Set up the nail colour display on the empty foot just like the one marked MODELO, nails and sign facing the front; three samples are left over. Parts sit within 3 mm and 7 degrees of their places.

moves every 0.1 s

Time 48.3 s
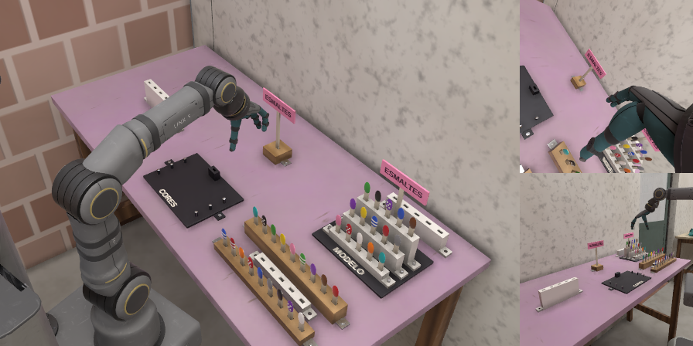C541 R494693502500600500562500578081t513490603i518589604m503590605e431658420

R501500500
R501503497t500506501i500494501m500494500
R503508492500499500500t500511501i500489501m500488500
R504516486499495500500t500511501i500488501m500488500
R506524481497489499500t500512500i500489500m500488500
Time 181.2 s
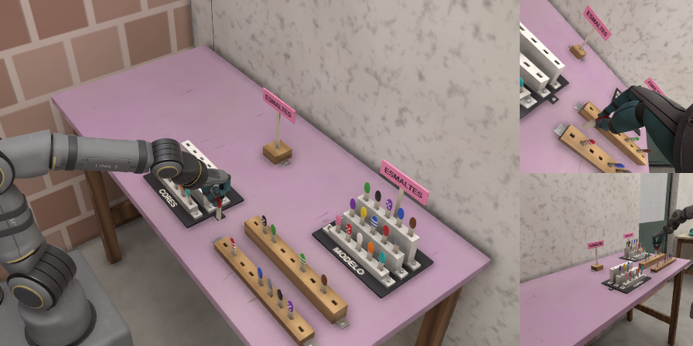C541 R476722484504600502583496555000t512534605i515546606m506536555e383659438

R465508564501501499500
R469509566
R473512568501501500500e499505525
R477513569e502508533
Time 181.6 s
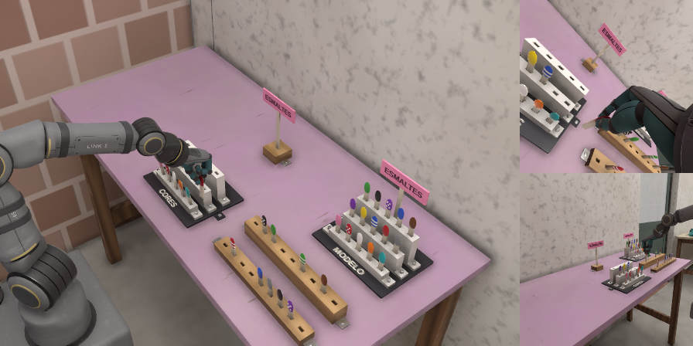C541 R465725505505600502584495554000t512534605i515546606m506536555e380661444

R482515566
R488515554501500500500t502508497m500501499
R494514540
R498509523
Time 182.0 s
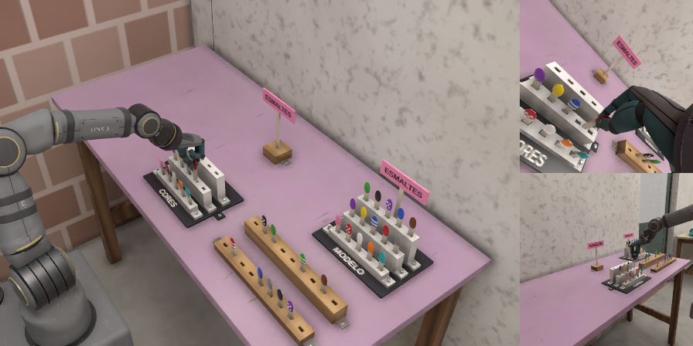C541 R460730524505600502584495554000t513533605i515546606m506537554e380665455

R500505511
hold
hold
hold
hold
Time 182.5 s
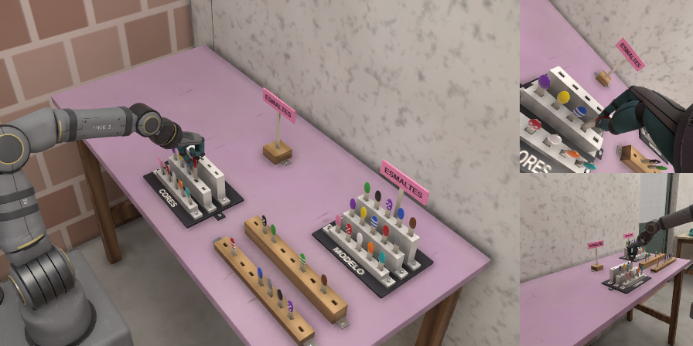C541 R460731527505600503584494554000t513533605i515546606m506537554e381666458

hold
R501499498
R502499498
hold
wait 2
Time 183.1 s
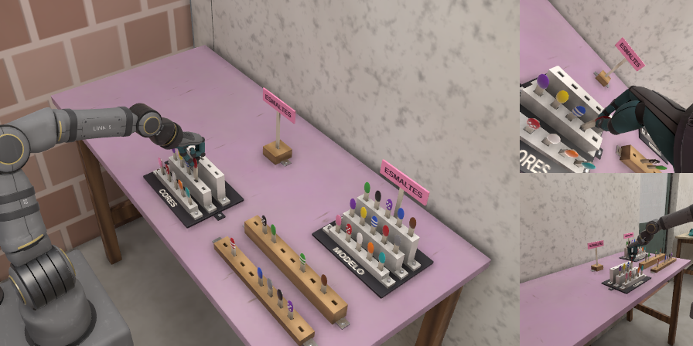C541 R460731526505600503584494554000t513533605i515546606m506537554e381666457

R501500499500501500500t503509498
R499500500498505497500
R498500500496509495500
R498501501496509494500
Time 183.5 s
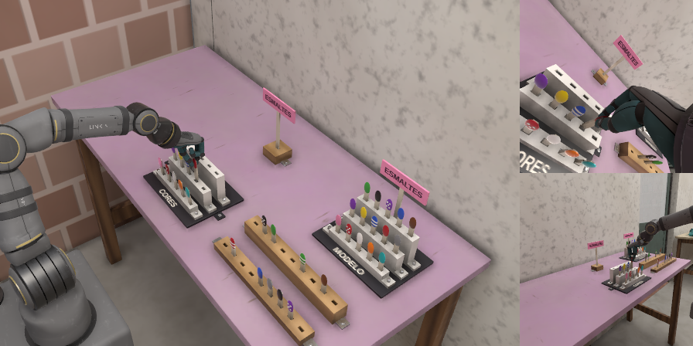C541 R459731526508600500587493549000t514533605i515546606m506537554e378668459

R499502500
R501504499
R501506499
R501507499
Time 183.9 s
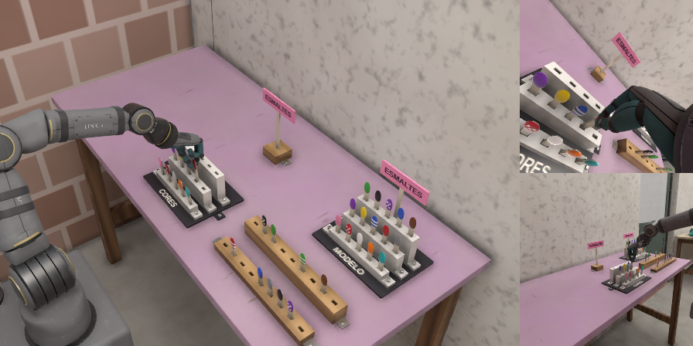C541 R459732526511599499588491546000t514533605i515546606m506537554e374670462

R500508499
R501508499
R501499500
hold
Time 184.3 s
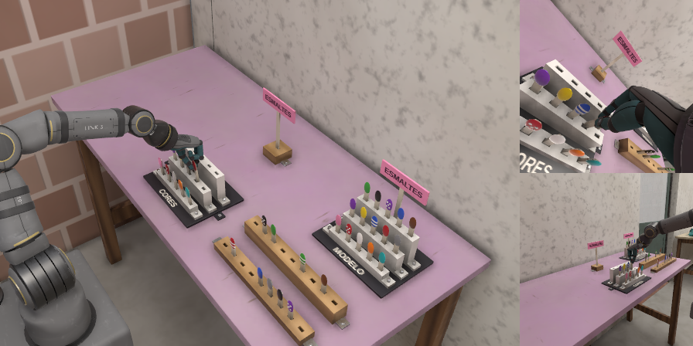C541 R459733526511599499588491546000t514533605i515546606m506537554e374671463

hold
hold
hold
hold
R501499500498498501500
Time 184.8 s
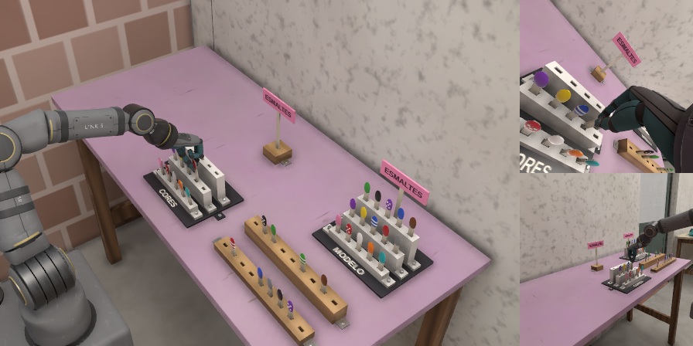C541 R459732526511599499588491546000t514533605i515546606m506537554e374671463

R500499501496494503500
R500499501495493504500
R500500501496494503500
R500502500
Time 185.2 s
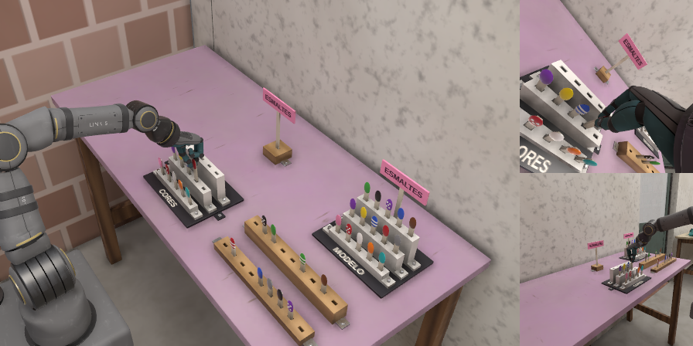C541 R459732526508600494585496552000t514533605i515546606m506537554e377669462

R500505500
R501507499t500509497
R501507499
R501507499
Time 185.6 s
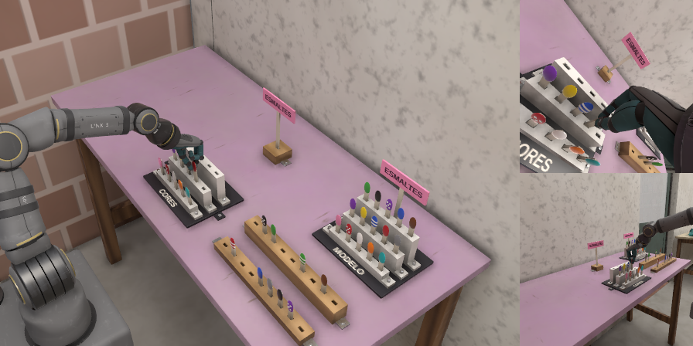C541 R459734526508600494585497553000t514534605i515546606m506537554e378669462

R501507500
R501507500
R501505500
hold
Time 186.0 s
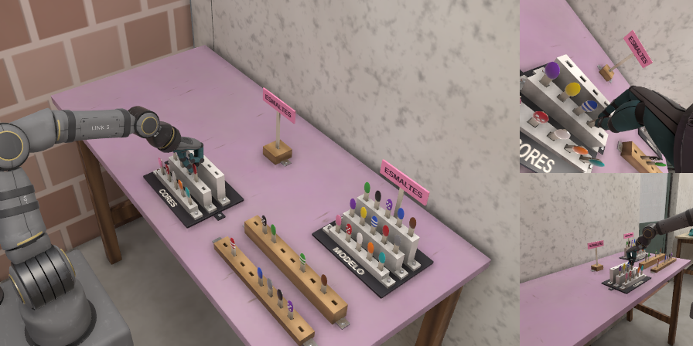C541 R459737527508600494585497553000t514534605i515546606m506537554e378670463

hold
R501500499
hold
hold
R501499499t500504499i500496499
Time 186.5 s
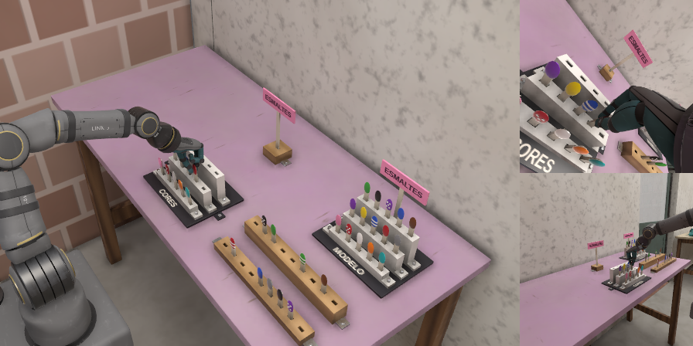C541 R459737526508600494585497553000t514534605i515546606m506537554e378670463

R501498499t499500500i500499500
Rt500499500i500501500
Rt500498500i500501500
Rt500498500i500502500
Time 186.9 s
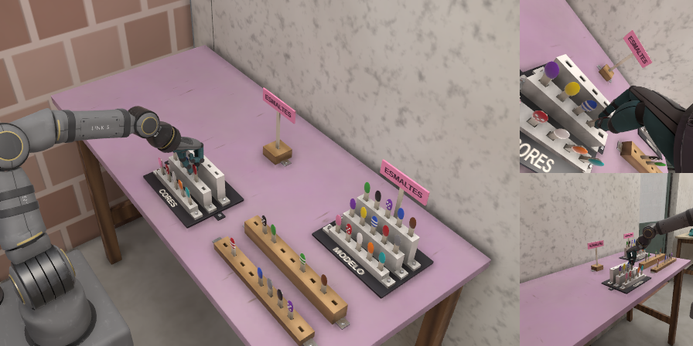C541 R459736526508600494585497553000t513532606i514547606m506537554e378670463

R500498500t500497500i500503500
R500492500t500493499i499507499m500499503
R501485499i499506499m500500505
R504477494m500498504
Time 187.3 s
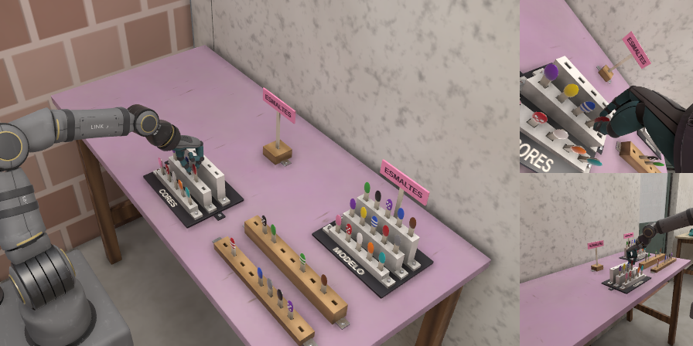C541 R459734526508600494585497553006t513526605i514552605m506537557e378669462

R509474486t499498500i499501500m500499503
R518481470m500499503
R527490456500499501500m500501503
R533500446t500501500
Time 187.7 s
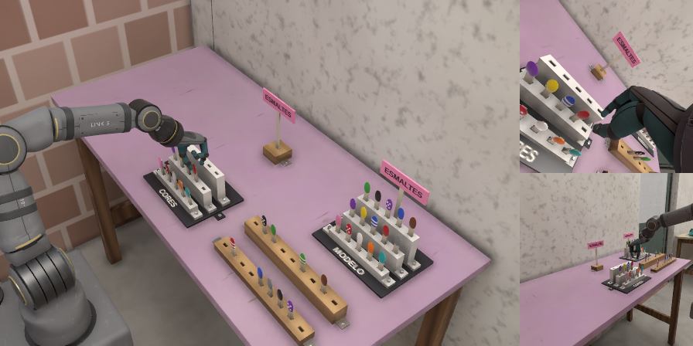C541 R463728519508600494585496553008t513524605i513554605m506536561e380666457

R535506441501499502500
R535509440501499502500m500500501
R535511439501499502500
R536512439501498502500
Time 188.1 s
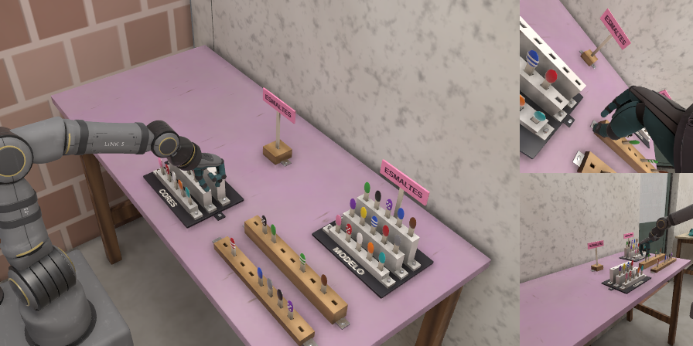C541 R474730500506600496584497554008t513525605i513554605m506536562e388660445

R535512439501498502500
R535512440501498503500
R535511440501498502500
R535510439501499502500
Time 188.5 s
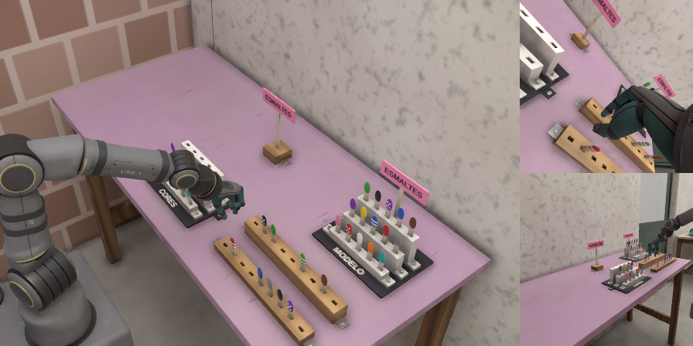C541 R485734481503600497583499556007t513525605i513554605m506536562e397658436

R535509439502499502500
R535508439502499502500
R535507439501498502500
R534506440e530507468
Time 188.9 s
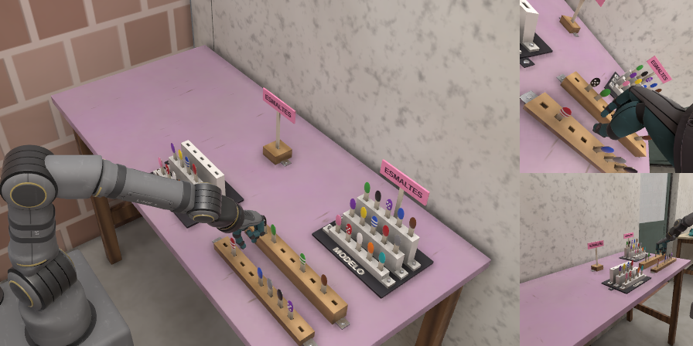C541 R497737461501600500582500558007t513525605i513554605m506536562e406659428

R533505443500499501500e528509468
R527504454
R519503466
R511502481
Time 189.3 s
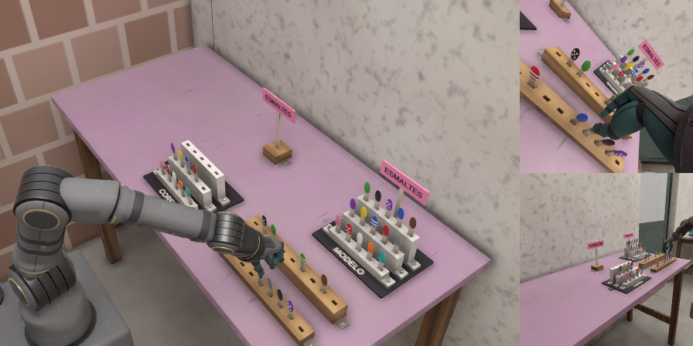C541 R506738445500600500581500558007t513525605i513554605m506536562e414662419

hold
hold
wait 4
R500500501
R500500502
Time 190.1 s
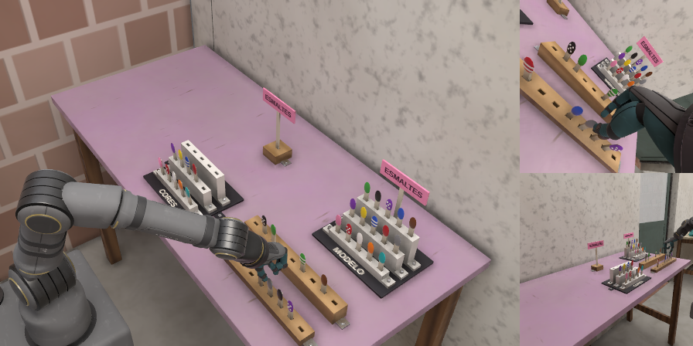C541 R507738443500600500581500558007t513525605i513554605m506536562e415662418

hold
R500500501
hold
hold
R500507500500499500500
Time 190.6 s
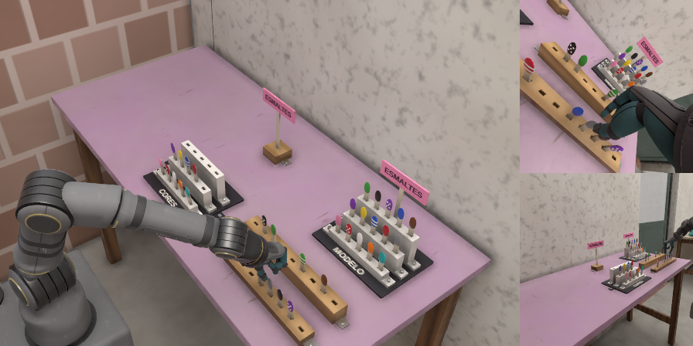C541 R507738443500600500581500558007t513525605i513554605m506536562e415662418

R500515500t500504500i500497500
R500522500500498500500t500506500i500495500
R501523500t500506500
R501516501t500506500i501495500
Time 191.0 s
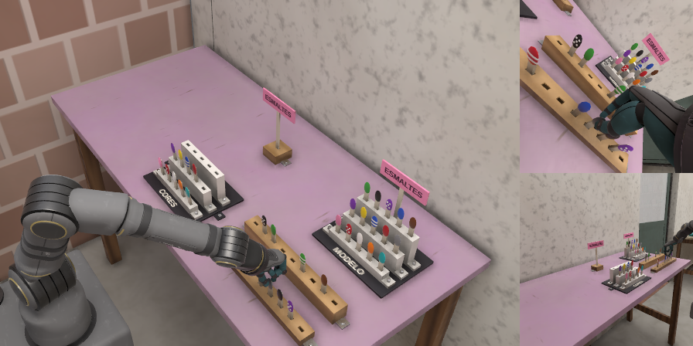C541 R507745443500600500580500560000t513531605i513549606m506536562e417663416

R501509501500499500500t500506500i501495500
Rt500506500i501495500
R500499500t500503499i500497499
R500492500t501507497i501493497m500500498
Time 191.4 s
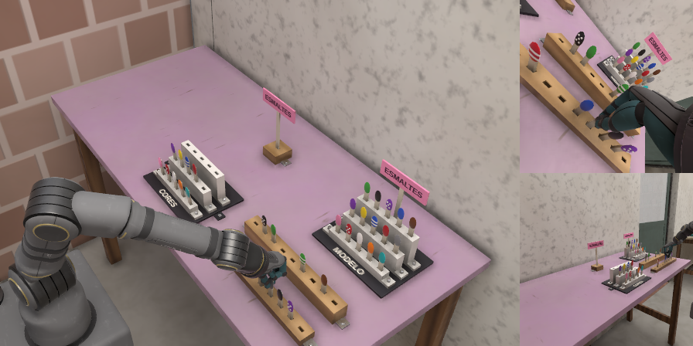C541 R507746443500600500580500560000t513533605i513547606m506536562e419664415

R500484502m500500497
R501473512t501510497i502491497
R500465525m500500497
R498465542501500500500m500500497
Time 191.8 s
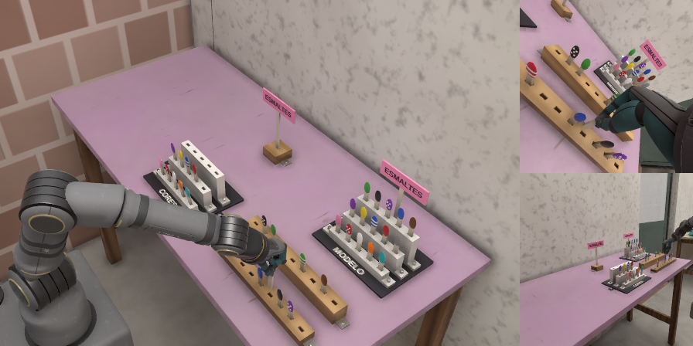C541 R507738447500600500580500560000t513534605i514547606m506536558e416662418

R493469555501501500500
R488476563m500500497
R483481567501502499500
R479485567
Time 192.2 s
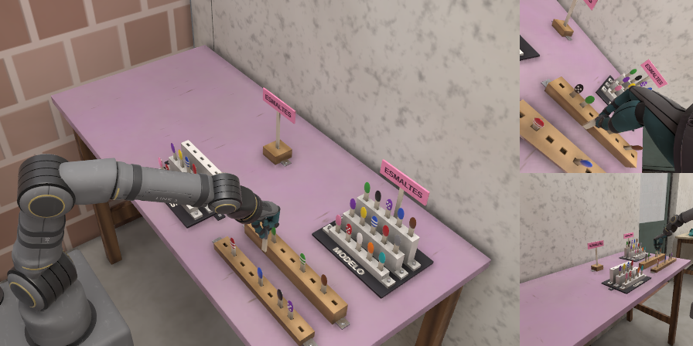C541 R504730465500600500580500559000t513534605i514547606m506536556e413660426

R475488567502502498500
R470491566502502498500t502508497m500501499
R467494564502503498500
R463495562
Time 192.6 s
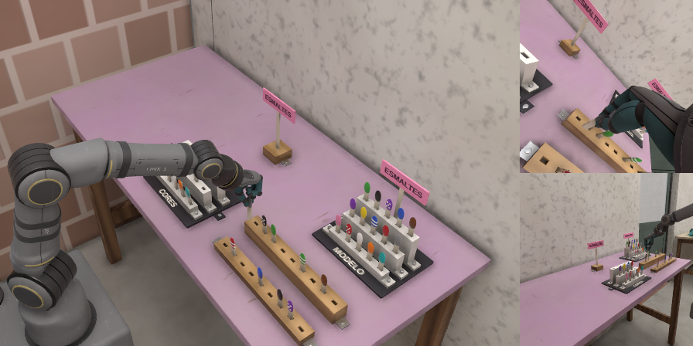C541 R495727486502600502582497557000t513534605i514547606m506537554e408659431

R460498560501502499500
R456500557501502499500
R454503554502502499500
R451505550502502499500
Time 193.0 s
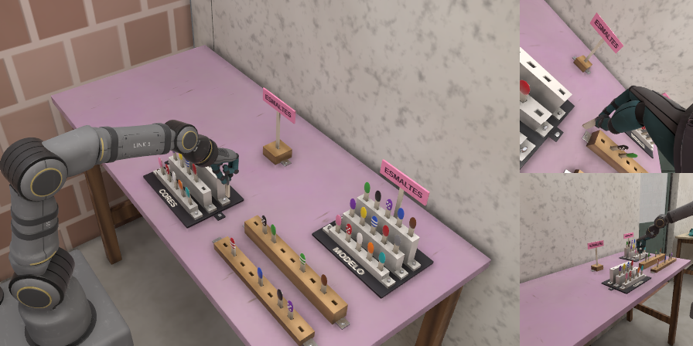C541 R479727507504600503583495555000t513534605i515547606m506537554e405659435

R451508544
R458510534
R469510523
R482507512
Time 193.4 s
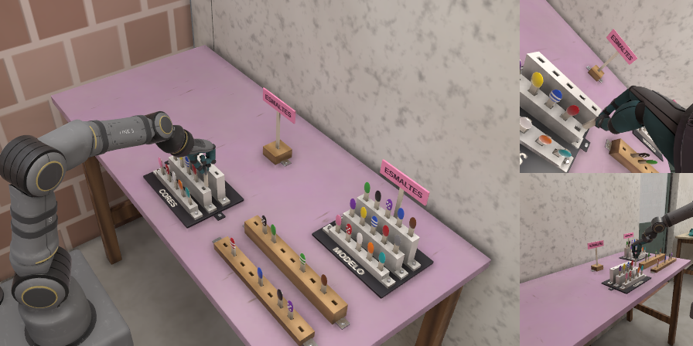C541 R467730518505600504584494554000t513534605i515547606m506537554e404659437

R492504505
hold
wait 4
R501500499
R502500498
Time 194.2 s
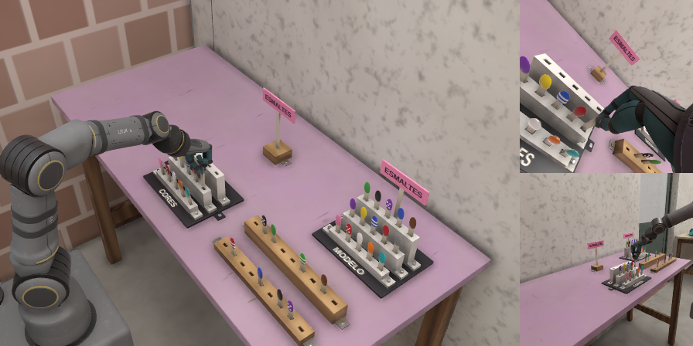C541 R465731519504600504584494554000t513534605i515547606m506537554e404659437

Rt503509497i500491497
hold
hold
hold
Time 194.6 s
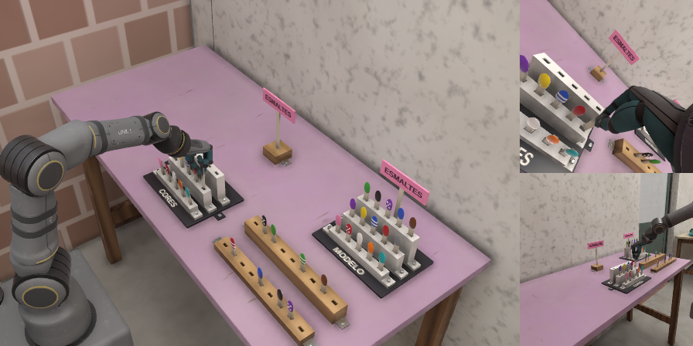C541 R465731519504600504584494554000t514534605i513547606m506537554e404659437

R500500500499501500500
R499500499499501499500
R499501499499501498500
R499503499
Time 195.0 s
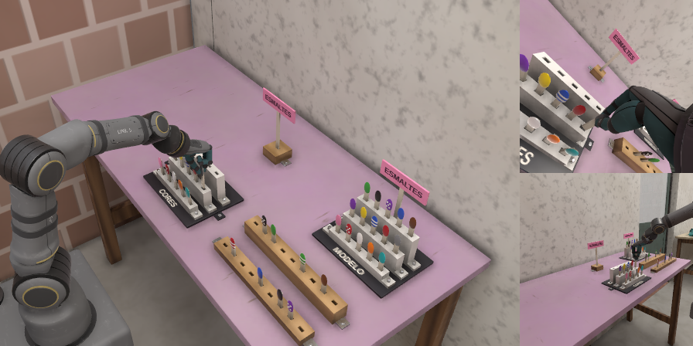C541 R465731518505600503584494554000t514534605i513547606m506537554e404659437

R500506499
R500508500
R500508500
R501507500t500509497
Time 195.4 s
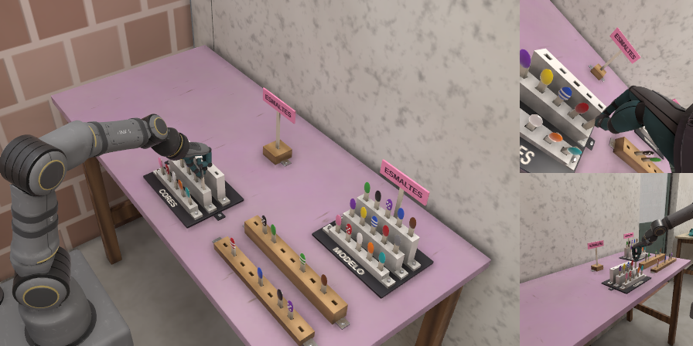C541 R465733518506600503584493554000t514534605i513547606m506537554e404659438

R501507499
R501499500
R501497500
hold
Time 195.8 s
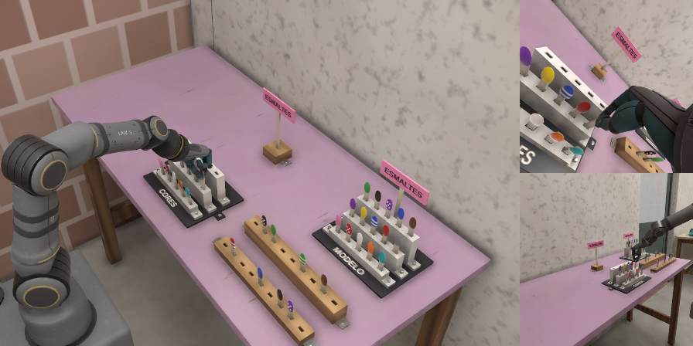C541 R465734519506600503584493554000t514534605i513547606m506537554e405659438

hold
hold
hold
R501500499500499500500
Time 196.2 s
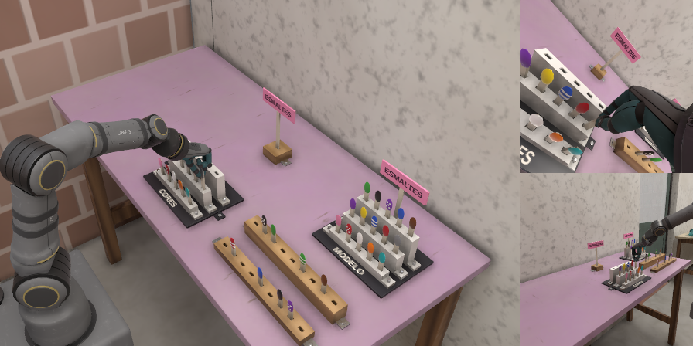C541 R465733518506600503584493554000t514534605i513547606m506537554e404659438

R501502500499498500500
R501505500499497499500
R500507501498497499500
R500508501498496499500
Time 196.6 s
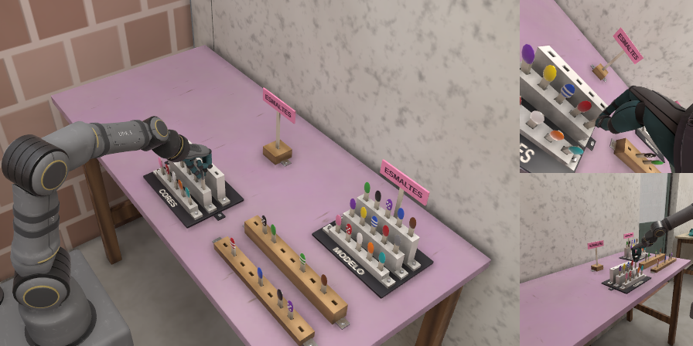C541 R465735519507600501582493556000t514534605i513547606m506537554e405659438

R500507501498496499500
R500505501
R500503500
hold
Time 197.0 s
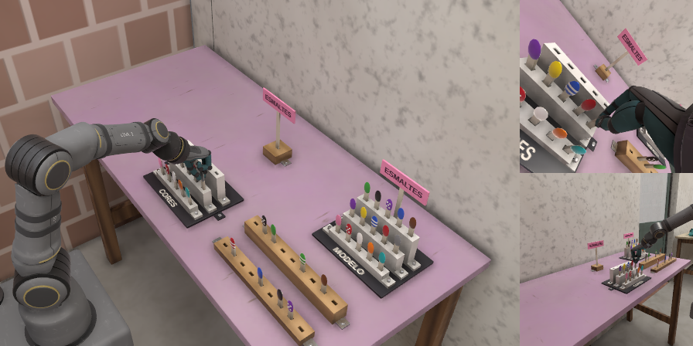C541 R464736519508600500581494559000t514534605i513547606m506537554e406659438

hold
hold
R501499500t500505499i501494499
R501498499t500501500i500499500
Rt500499500i500501500
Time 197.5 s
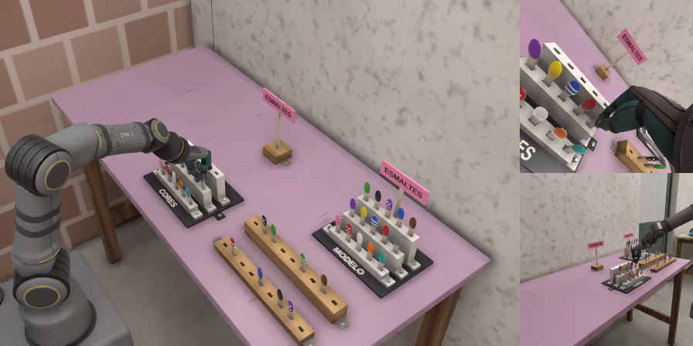C541 R465736519508600500581493559000t513533605i513547606m506537554e406659438

R501499499t500499499i500501499
Rt500498499i500502499
R501499500t500497500i499503500
R501493500t500492500i499507500m500500502
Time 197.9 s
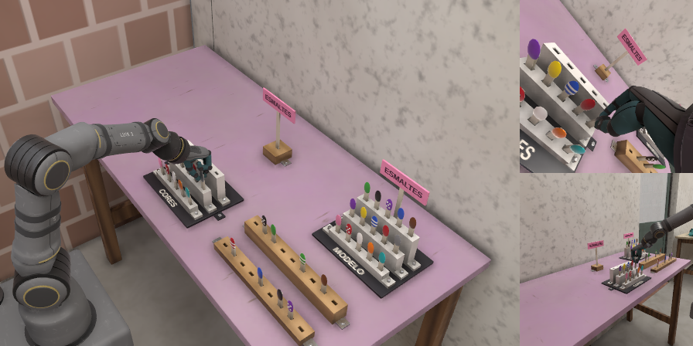C541 R465736519508600500581494559001t513530605i513550606m506537554e406659438

R501485499t500494500i500505500m500499503
R505477496
R511473491m500500502
R524480481500500501500m500500502
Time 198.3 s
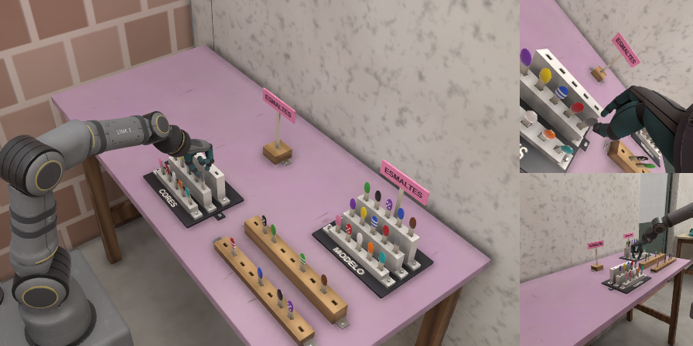C541 R466729517508600500581493559008t513525604i513554606m506537557e403659437

R536491470
R546502461500500502500m499500502
R551508456500500503500
R552509454500500503500m500500502
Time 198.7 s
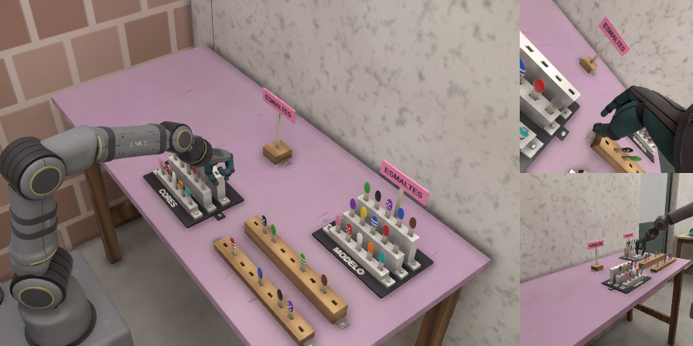C541 R480729505505600500581496559008t513525604i513554606m505537559e404659435

R552509454500500503500m500500502
R552508453500500503500
R551508453500500503500m500500502
R550506454500500503500e533510483
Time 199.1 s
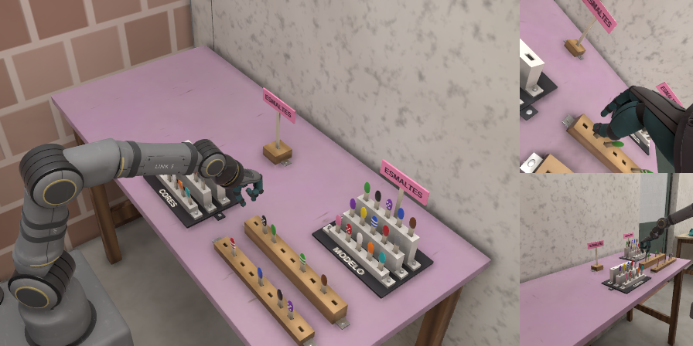C541 R497732490501600500581499559008t513525604i513554606m505536562e413660432

R547504456e532511481
R538503464
R527503473
R515503485
